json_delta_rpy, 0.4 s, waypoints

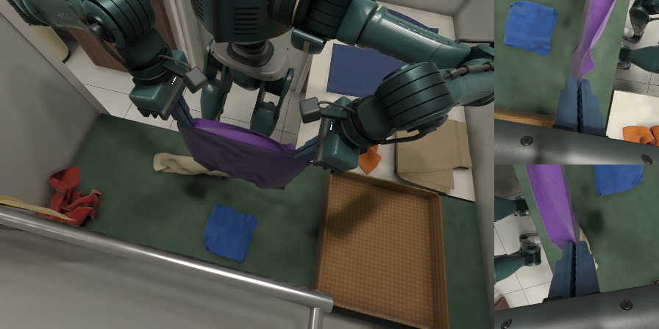R 405 68 1129, 2 22 -98, 98 17 6, 2. L 363 308 1129, 10 -33 -94, -98 -17 -4, 2. Base. Camera 577 274 1530, -34 -12 -93, -45 89 5

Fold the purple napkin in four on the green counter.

{"right": {"position": {"x": -0.3, "y": 0.2, "z": -0.1}, "rotation": {"roll": -0.2, "pitch": 0.0, "yaw": 0.0}, "grip": 0.05}, "left": {"position": {"x": -0.4, "y": 1.2, "z": -0.1}, "rotation": {"roll": 0.1, "pitch": 0.0, "yaw": 0.0}, "grip": 0.05}, "base": {"forward": -2.0, "left": 0.1, "turn_left": -1.5}}
